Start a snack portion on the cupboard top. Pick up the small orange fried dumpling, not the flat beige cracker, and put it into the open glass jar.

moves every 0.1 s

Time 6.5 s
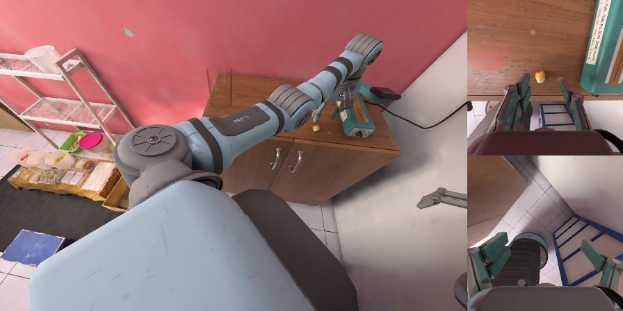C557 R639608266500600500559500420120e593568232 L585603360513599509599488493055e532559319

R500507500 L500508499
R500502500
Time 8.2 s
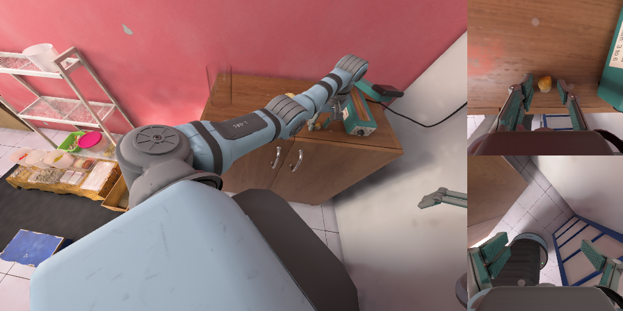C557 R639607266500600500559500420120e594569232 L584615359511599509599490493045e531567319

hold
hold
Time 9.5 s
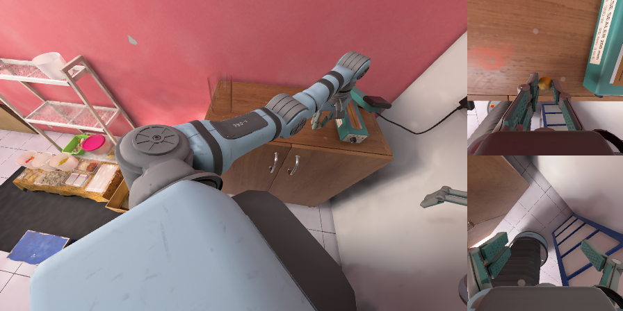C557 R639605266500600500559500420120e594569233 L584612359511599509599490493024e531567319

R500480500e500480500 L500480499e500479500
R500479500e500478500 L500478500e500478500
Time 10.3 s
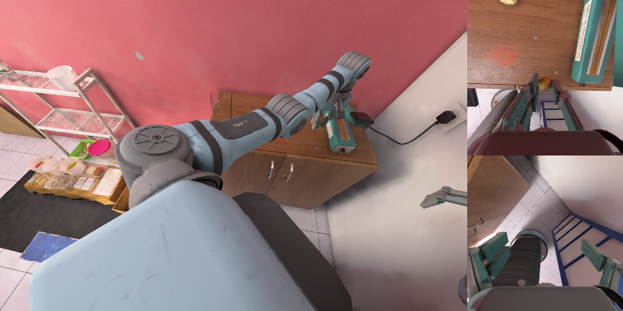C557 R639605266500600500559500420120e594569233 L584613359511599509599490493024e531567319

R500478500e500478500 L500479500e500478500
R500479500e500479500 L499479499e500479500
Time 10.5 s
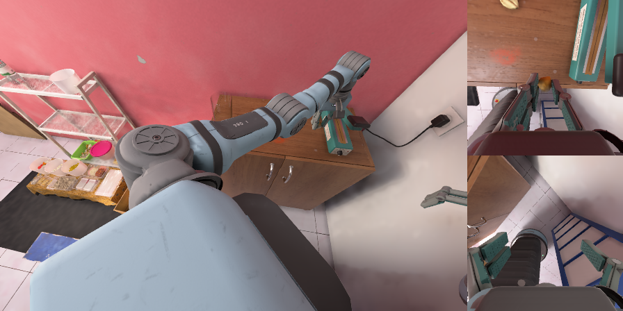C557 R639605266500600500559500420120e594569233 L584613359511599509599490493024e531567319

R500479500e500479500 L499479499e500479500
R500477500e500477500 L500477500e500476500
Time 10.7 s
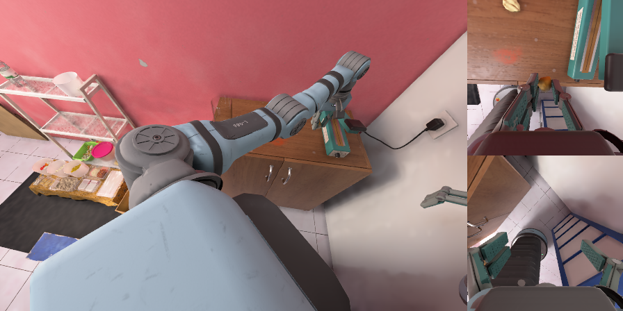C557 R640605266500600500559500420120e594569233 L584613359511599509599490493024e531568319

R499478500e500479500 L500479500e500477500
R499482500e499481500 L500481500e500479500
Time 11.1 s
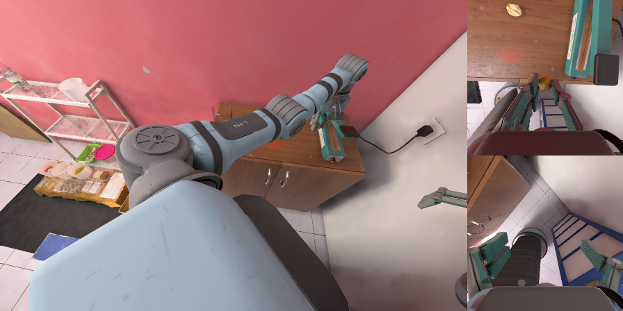C557 R639608266500600500559500420120e594569233 L584615359511599509599490493024e531568319

L500498500
hold
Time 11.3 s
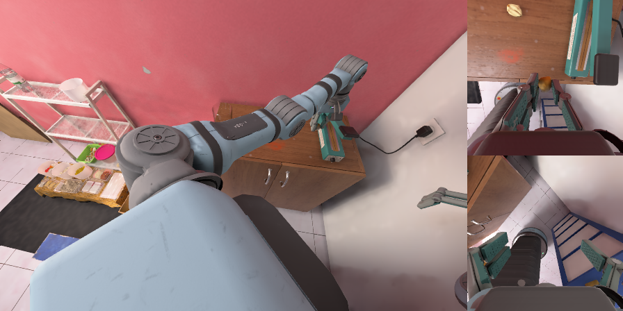C557 R639607266500600500559500420120e594569232 L584615359511599509599490493024e531567319

hold
hold
hold
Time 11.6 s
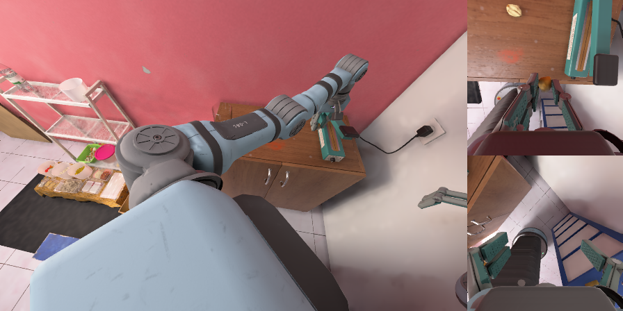C557 R639607266500600500559500420120e593568232 L584614359511599509599490493024e530567318

L492500502
L483501507
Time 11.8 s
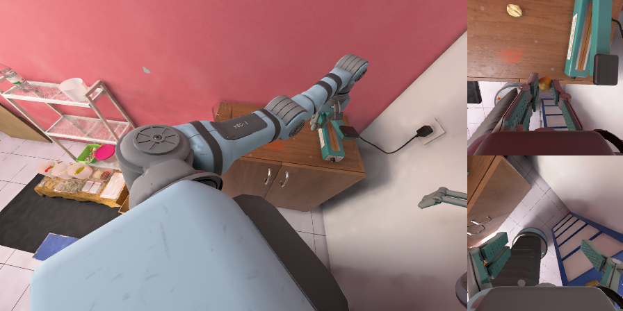C557 R639607266500600500559500420120e593568233 L583614360511599509599490493024e530569319

L474502513
L467502518
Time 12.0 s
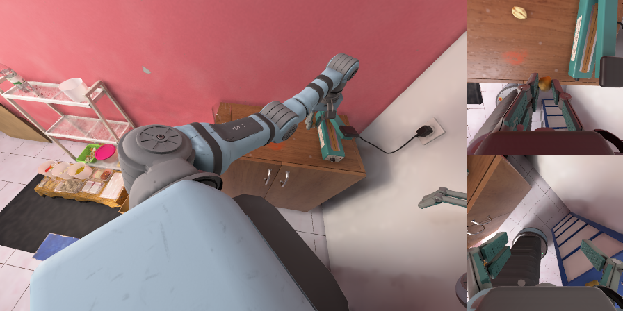C557 R639607266500600500559500420120e593568233 L578615362511599509599489493024e526574320

L459502524499500501500
L455502527
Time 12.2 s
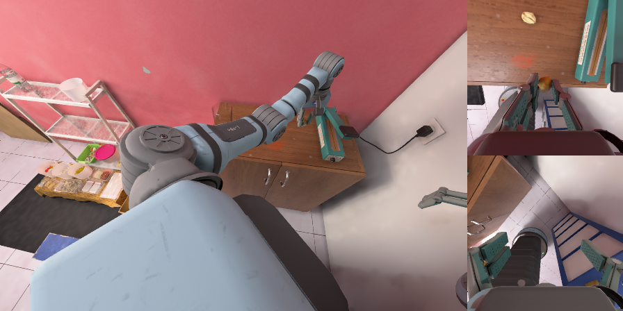C557 R639607266500600500559500420120e593568232 L570615367511599509599489493024e521578324

L453502528
L452501528498500502500
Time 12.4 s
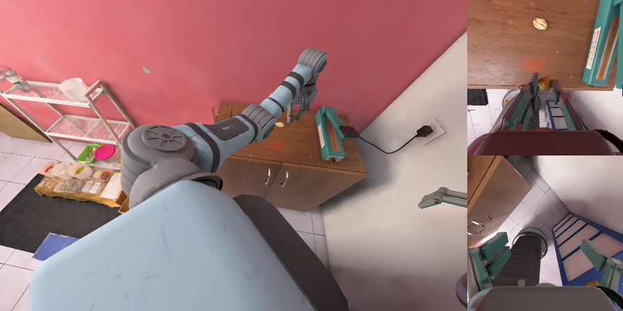C557 R639607266500600500559500420120e594568232 L560616373511599508599489493024e514581328

L452500528
L453500527498499502500
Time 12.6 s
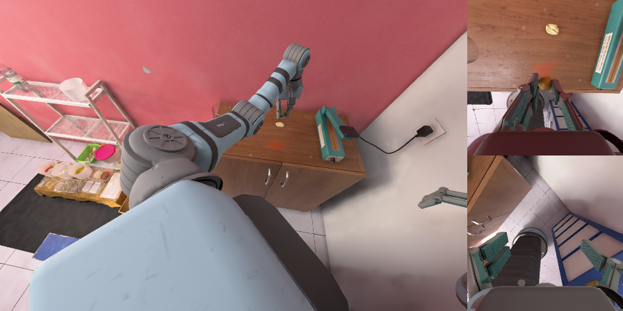C557 R639607266500600500559500420120e594568232 L550616379510599507599490493024e507581333

L453499526498499502500
L452499524498500503500
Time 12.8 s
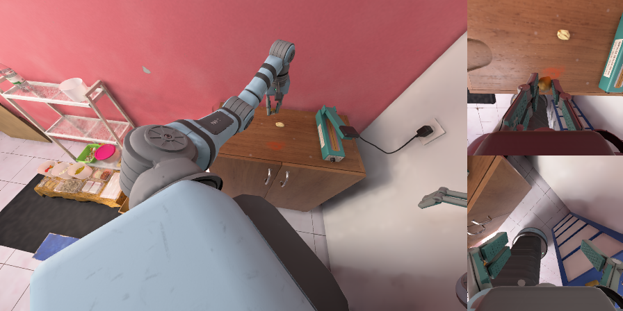C557 R639607266500600500559500420120e594568232 L539616384509599505599491494024e501580337

L452500522498500503500
L450500520498500503500
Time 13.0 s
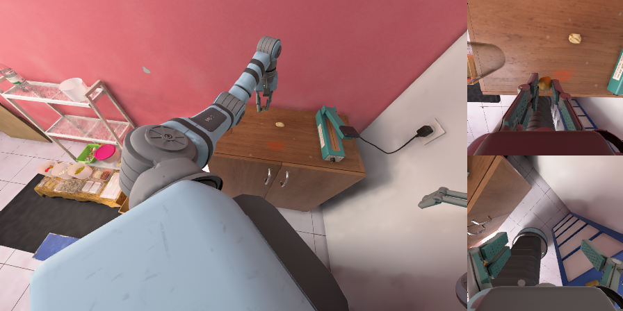C557 R639607266500600500559500420120e594568232 L529616389508600503600493494024e494579340

L449500518498500504500
L449501515498500505500
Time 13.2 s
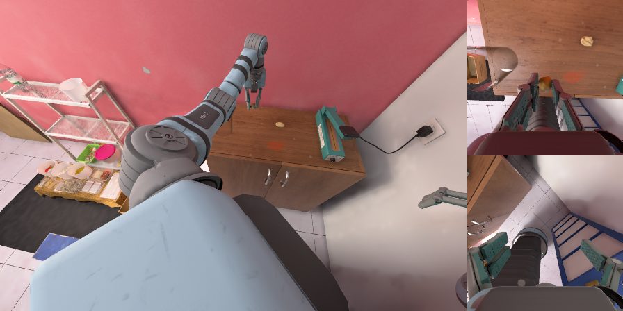C557 R639607266500600500559500420120e594568232 L518616393506600501600495494024e488577342

L448503513499500504500
L449504511499500504500
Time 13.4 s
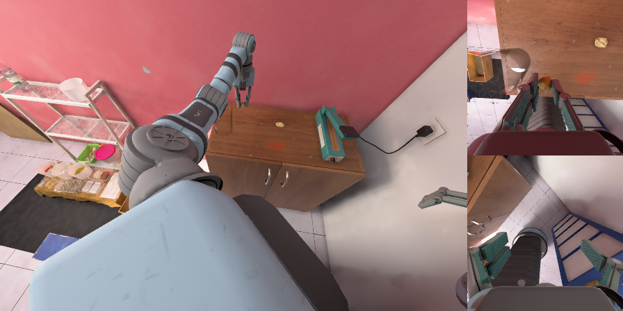C557 R639607266500600500559500420120e594568232 L507617396503600500600497494024e481576344

L452505508
L457506506500499502500
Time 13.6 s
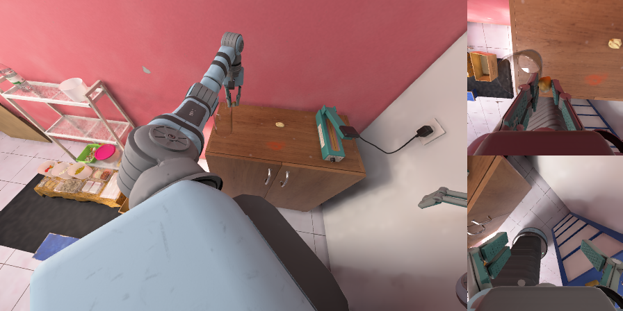C557 R639607266500600500559500420120e594568232 L496618398501600499600499494024e474576344

L468505504
L478504503500500501500
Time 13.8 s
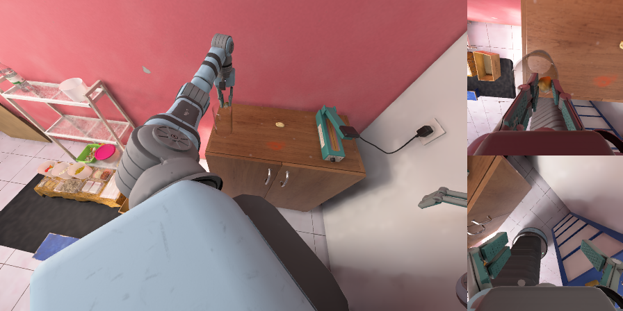C557 R639607266500600500559500420120e594568232 L489619399501600499600499495024e469576344

L489502501
L495501500
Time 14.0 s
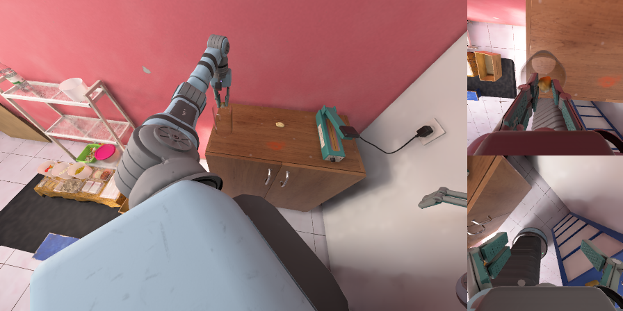C557 R639607266500600500559500420120e594568232 L486620399500600499600500494024e467575344

hold
hold
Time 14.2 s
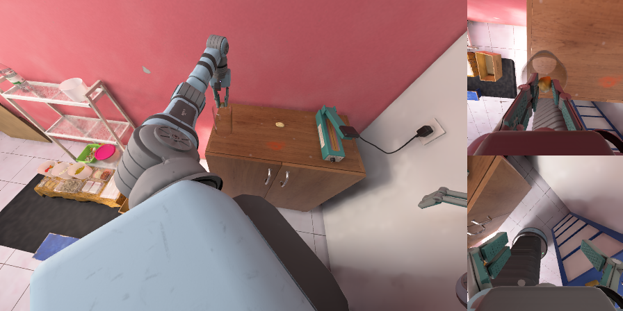C557 R639607266500600500559500420120e594568232 L485620399500600499600500494024e466575344

hold
L500509500
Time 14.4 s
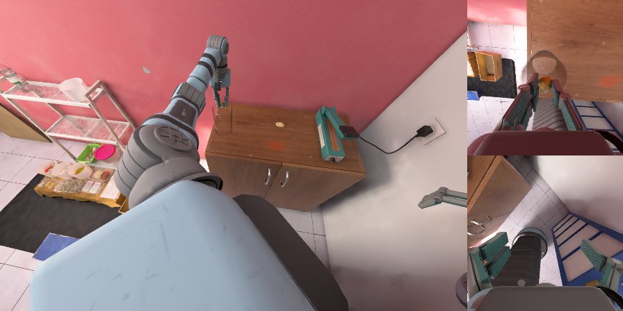C557 R639607266500600500559500420120e594568232 L485620399500600499600500494024e466575344

L500520501501500500500
L500528501
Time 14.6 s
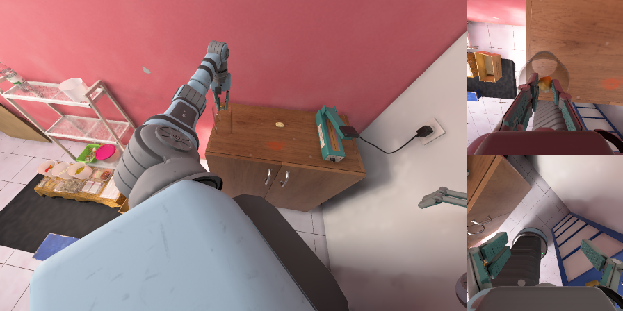C557 R639607266500600500559500420120e594568233 L485626399500600500600500494024e466577343

L500532501
L500534500
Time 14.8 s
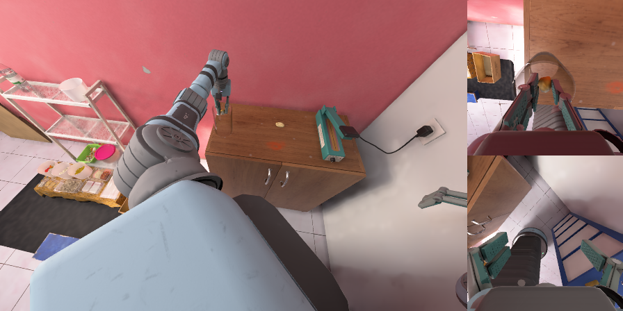C557 R639607266500600500559500420120e594568232 L485633399500600500600500494024e467579343

L501533500
L500531500
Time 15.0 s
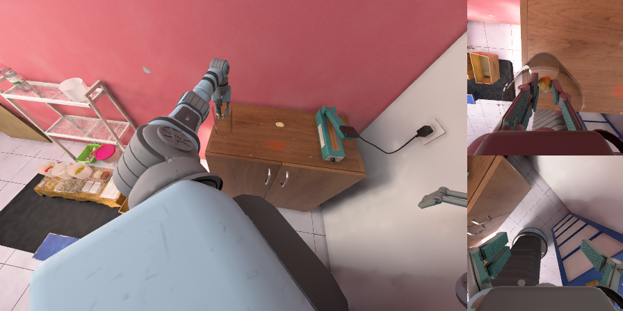C557 R639607266500600500559500420120e594568232 L486640399500600499600500494024e469581342

L500529500
L500523500
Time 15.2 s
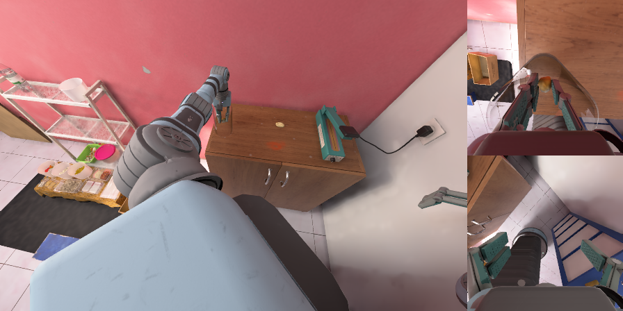C557 R639607266500600500559500420120e594568232 L485646399500600499600500494024e471582341

L500516500
L500508501
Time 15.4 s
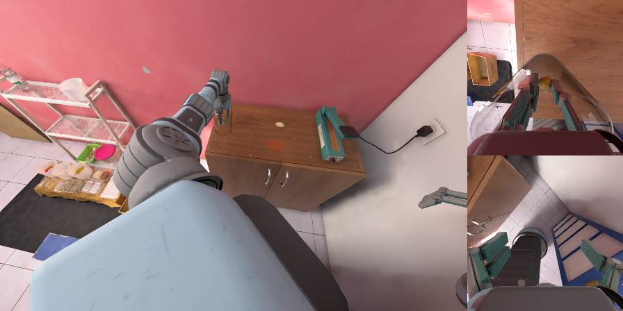C557 R639607266500600500559500420120e594568232 L485649399500600500600500494024e472583341

hold
hold
hold
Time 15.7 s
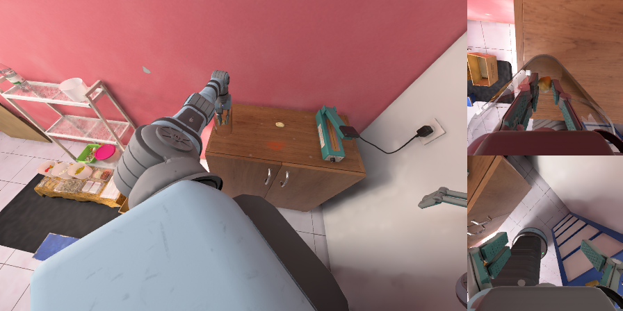C557 R639607266500600500559500420120e594568232 L485649399500600500600500494024e473582341

L500500499500500500509
L500499499
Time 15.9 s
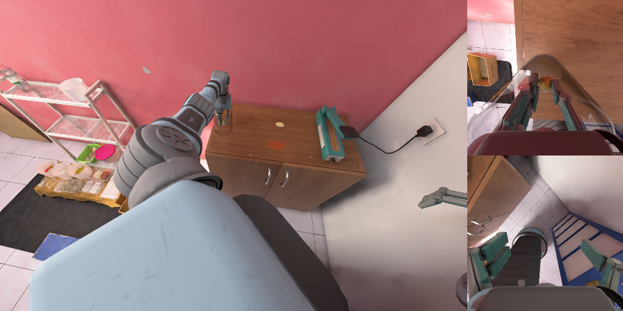C557 R639607266500600500559500420120e594568232 L485649399500600500600500494027e473583341

L500491500
L500481500
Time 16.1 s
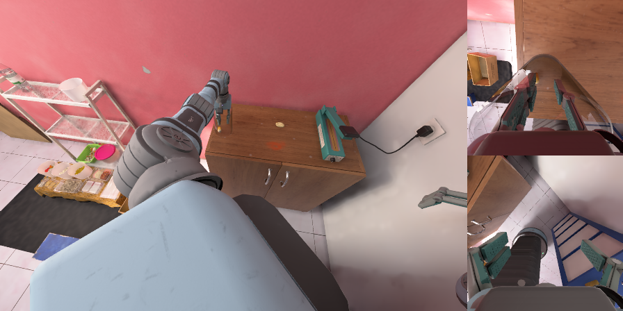C557 R639607266500600500559500420120e594568232 L485648399500600500600500494033e472583341

L499471499
L499464499
